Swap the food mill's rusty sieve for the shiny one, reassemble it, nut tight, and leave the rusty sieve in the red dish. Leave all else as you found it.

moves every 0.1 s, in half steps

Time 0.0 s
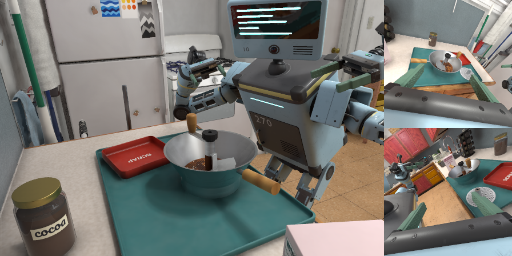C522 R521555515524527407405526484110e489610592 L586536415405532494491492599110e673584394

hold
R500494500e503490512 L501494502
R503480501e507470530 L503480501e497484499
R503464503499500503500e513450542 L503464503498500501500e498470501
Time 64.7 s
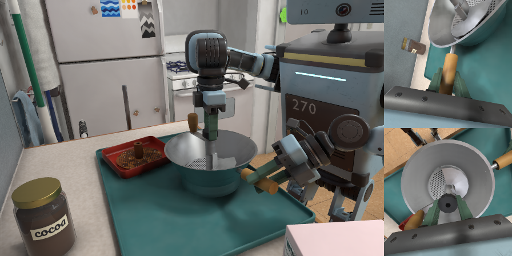C522 R512574414500600500508500400039e516526491 L534584370418558507557578525027e649556337

R498502501497612499500
R498502501497612499500e503484505
R499502503497612499500
R499502503497612499500
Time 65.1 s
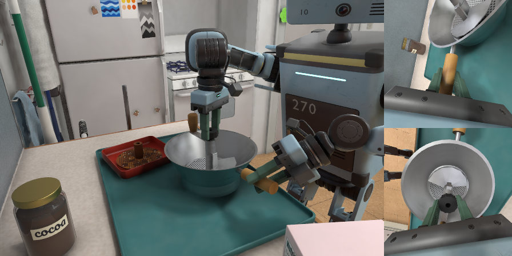C522 R512574414500600501439501421039e517523491 L534584370418558507557578525027e649556337

R499502503497610499500
R499502503498612501500
R501502502498610501500e506482504
R501502502498610501500
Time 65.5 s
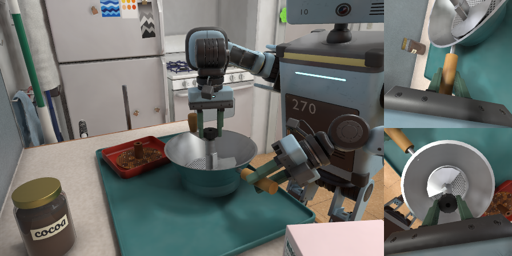C522 R512574414500600500400500502039e518520491 L534584370418558507557578525027e649556337

R501502502498612501500
R501502502500612500500
R501502502500612500500
R501502502500610500500e509480500
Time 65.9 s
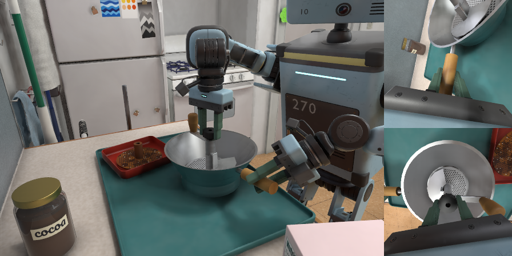C522 R512574414500600500427500569039e520517491 L534584370418557507557578525027e649556337

R501504502500610500500
R501504502498610501500
R501504502498610501500
R503504501499610498500
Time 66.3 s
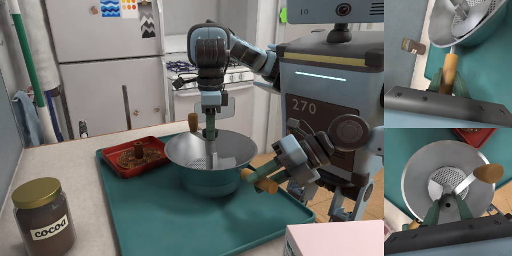C522 R512574415500600500512500599039e522513491 L534584370418557507557578525027e649556337

R502504499497610499500e513478499
R502504499498610501500
R502504499498610501500
R502504499498612501500
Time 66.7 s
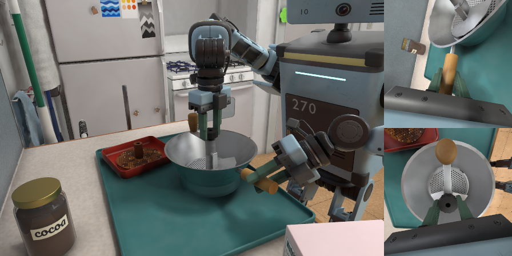C522 R512574415500600501576499565039e525509490 L534584370418557507557578525027e649556337

R502504499498602501500
R502504499498564501500
R500504500498522501500
hold
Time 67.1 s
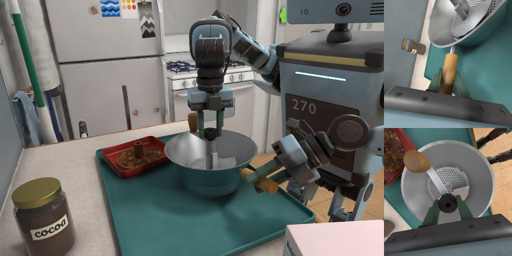C522 R512574415500600500598499521039e527506489 L534584370418557507557578525027e649556337

hold
R500504500498458501510
R500504500498416501509
R501500497498398501500
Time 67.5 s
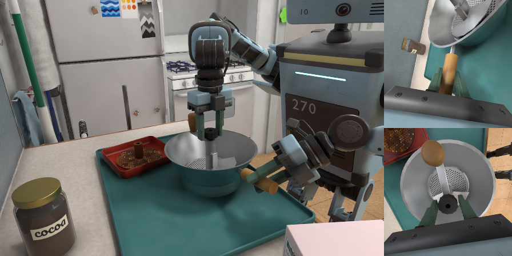C522 R512574415501600500581500558048e525508490 L534584370418557507557578525027e649556337

R502498499501394502500
R500500500501390502500e490514502
R500500500500388500500
R500500500500390500500
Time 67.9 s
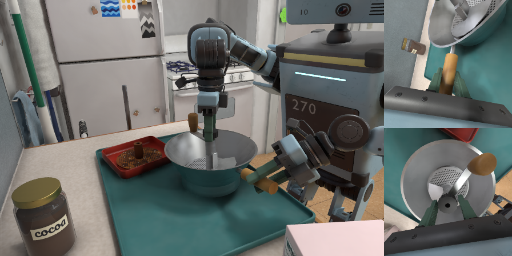C522 R512574415500600500512500599048e522512491 L534584370418557507557578525027e649556337

R500500500500390500500
R502500499501390502500
R500500500501390502500
R500500500500390500500
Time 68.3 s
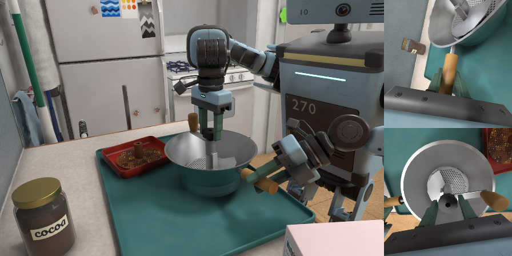C522 R512574415500600500434500575048e520516491 L534584370418557507557578525027e649556337

R500500500502392499500e496512500
R500500500501390502500
R502500499501390502500
R500502500502390499500
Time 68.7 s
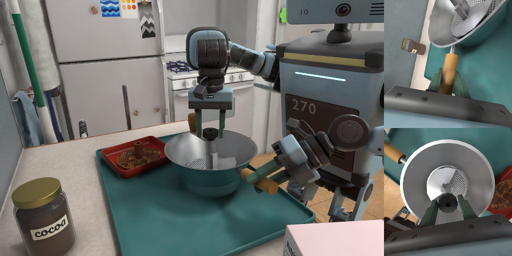C522 R512574415500600500400500502048e518519491 L534584370418557507557578525027e649556337

R500500500500388500500
R500500500500390500500
R500500500501390502500e497508499
R500502500501390502500
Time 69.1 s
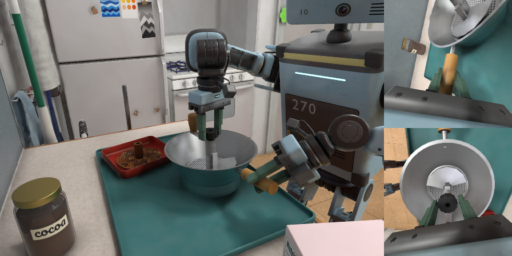C522 R512574415500600500424500435048e517523491 L534584370418557507557578525027e649556337

R500500500500390500500
R501500502502390499500
R500500500501390502500
R500500500501388502500
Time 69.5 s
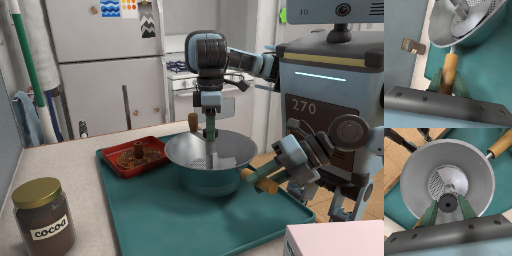C522 R512574415500600500508500400048e516526491 L534584370418557507557578525027e649556337

R500500500501390502500
R500500500502390499500e499504498
R500500500503390501500
R500500500501390502500
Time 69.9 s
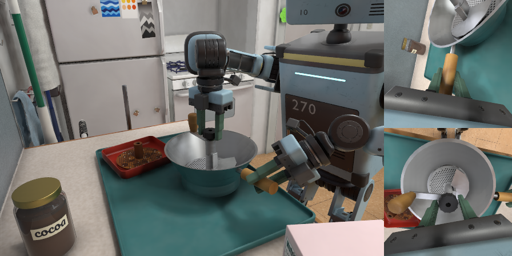C522 R512574414500600500579500439048e516527491 L534584370418557507557578525027e649556337

R500500500500398500500
R500498500500436500500
R501500502500478500500
hold
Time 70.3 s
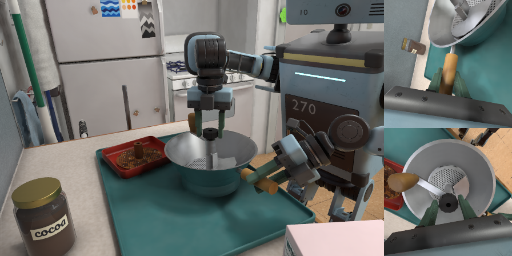C522 R512574415500600500597500474048e515529491 L534584370418557507557578525027e649556337

hold
R502500499500542500460
R502500499500584500460
R500500500500602500460
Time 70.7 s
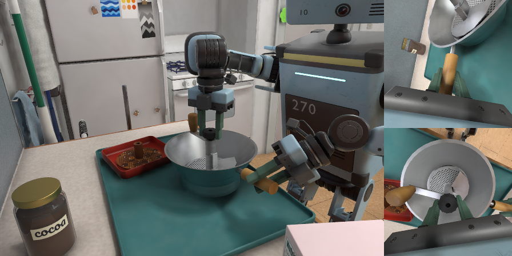C522 R512574415500600500579500438039e515528491 L534584370418557507557578525027e649556337

R498500501500608500490e505486502
R498500501499610498490
R498500501497610499490
R500500500498610501500
